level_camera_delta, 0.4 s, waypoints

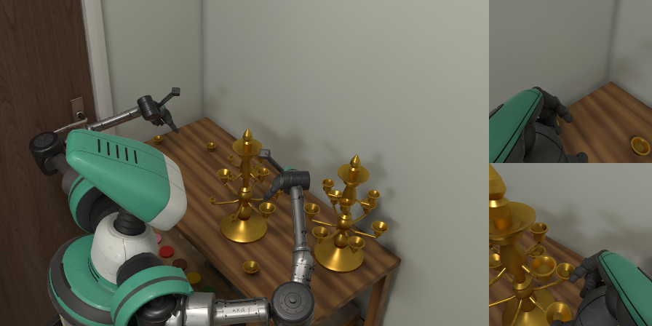R 120 1112 1331, -42 86 28, 52 -2 85, 38, tips 15 10 125, 15 83 126, 6 44 74, -10 40 66, -21 39 60. L -208 1204 1781, 46 86 21, 40 1 -92, 29, tips 15 -16 125, 15 -77 126, 6 -44 74, -10 -40 66, -22 -39 59. Base. Camera 1336, 2 61 79, 100 -4 0

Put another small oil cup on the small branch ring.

R501500500500500500501t500500500i500500500m500499499r500500500l500500499 L462537544500447501501t500500500i500500500m500500500r500500500l500500500 B500500500
